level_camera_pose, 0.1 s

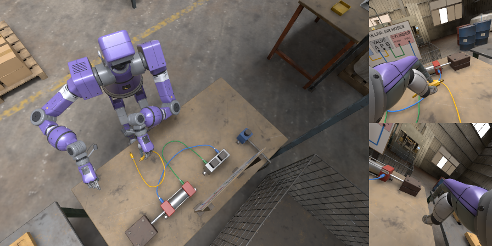R -382 1221 166, 18 91 -37, 40 -41 -82, 29, tips 15 17 124, 15 77 125, 6 44 74, -10 41 66. L -148 1202 311, -11 91 -40, -67 23 71, 4, tips 18 -32 124, 16 -57 125, 6 -45 62, -10 -43 56. Base. Camera 1404, 6 92 40, 100 -6 0
R404805291518591463540459418029t500500500i500500500m500500500r500500500 L463801328489591460433523571004t500500500i500500500m500500500r500500500 B500500500

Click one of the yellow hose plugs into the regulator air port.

Rt500500499 L463801328489591460433523571000t499485495i503516494
